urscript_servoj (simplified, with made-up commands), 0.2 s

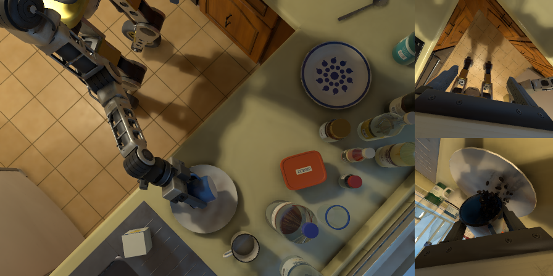R joints 21 4 42 95 18 -69 -86, 530 -475 69, 79 -13 -61, -36 70 -62, 73. L joints 114 14 -87 101 -66 94 -91, 341 -14 310, 0 0 -100, 0 -100 0, 110. Torso joints 432. Camera 534 -433 1046, -3 11 -99, 95 31 0
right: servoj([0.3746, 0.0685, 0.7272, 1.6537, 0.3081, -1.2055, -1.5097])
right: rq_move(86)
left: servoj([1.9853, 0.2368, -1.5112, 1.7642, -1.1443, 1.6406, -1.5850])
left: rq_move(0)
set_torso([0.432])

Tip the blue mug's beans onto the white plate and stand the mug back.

right: servoj([0.4216, 0.1359, 0.7452, 1.5477, 0.3485, -1.1952, -1.5294])
right: rq_move(108)
left: servoj([1.9846, 0.2371, -1.5120, 1.7646, -1.1453, 1.6397, -1.5852])
